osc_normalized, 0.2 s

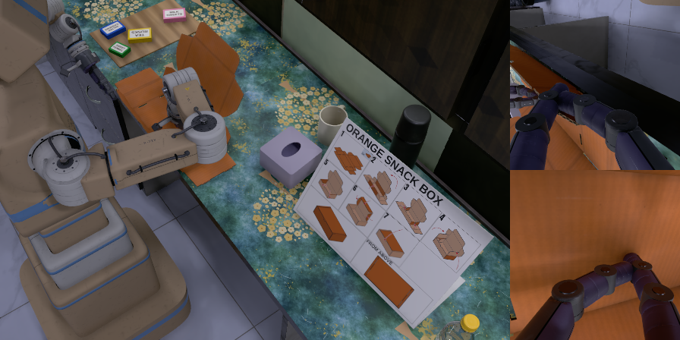R 393 -33 814, 10 38 -92, -4 93 38, 0, tips 0 25 136, 0 35 157. L 280 194 831, 11 -76 -64, -1 65 -76, 0, tips 0 -25 137, 0 -33 157. Base. Camera -32 -1018 2006, 35 49 -80, 81 -58 0

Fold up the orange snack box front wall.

[-0.007, -0.064, -0.003, 0.000, 0.000, 0.000, 1.00, 0.000, 0.007, -0.007, 0.000, 0.000, 0.000, 0.000, 0.000, 0.000, 0.000, 0.000, 0.000, 1.00, 0.000, 0.000, 0.006, 0.000, 0.007, 0.000, 0.000, 0.000, 0.000]
